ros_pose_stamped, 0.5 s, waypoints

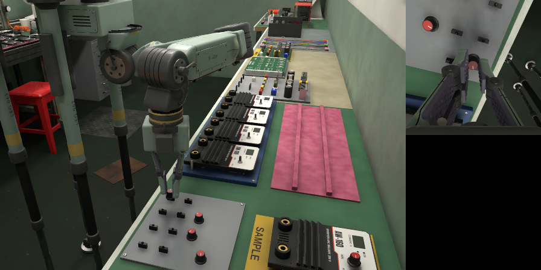R 517 -393 860, 0 0 -100, -96 -27 0, 13. Base. Camera 735 -927 1264, -24 86 -45, 96 26 0
pose: {position: {x: 0.5172, y: -0.3930, z: 0.8600}, orientation: {x: 0.796, y: -0.605, z: 0.001, w: 0.001}}
gripper: {position: 0.0125}
base: {forward: 0.0000, left: 0.0000, turn_left: 0.000}

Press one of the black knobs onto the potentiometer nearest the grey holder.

pose: {position: {x: 0.5508, y: -0.3466, z: 0.9018}, orientation: {x: 0.967, y: -0.256, z: 0.000, w: -0.003}}
gripper: {position: 0.0080}
